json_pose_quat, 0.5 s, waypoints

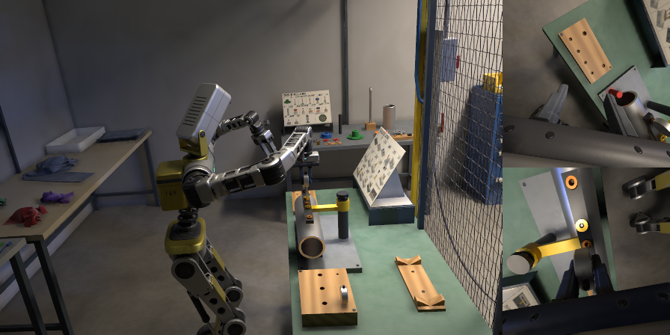R 489 -66 1096, 0 -1 -100, -99 14 0, 20. L 392 340 1099, 41 0 -91, 55 -80 25, 56. Base. Camera 202 -1639 1775, 4 94 -35, 99 -8 -10
{"right": {"position": [0.489, -0.066, 1.096], "rotation": [0.002, 0.657, -0.754, 0.003], "gripper": 0.020}, "left": {"position": [0.392, 0.340, 1.099], "rotation": [0.067, 0.927, 0.311, 0.197], "gripper": 0.056}, "base": [0.000, 0.000, 0.000]}

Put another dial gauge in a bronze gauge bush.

{"right": {"position": [0.489, -0.062, 1.084], "rotation": [-0.002, 0.660, -0.751, -0.001], "gripper": 0.009}, "left": {"position": [0.393, 0.340, 1.099]}}
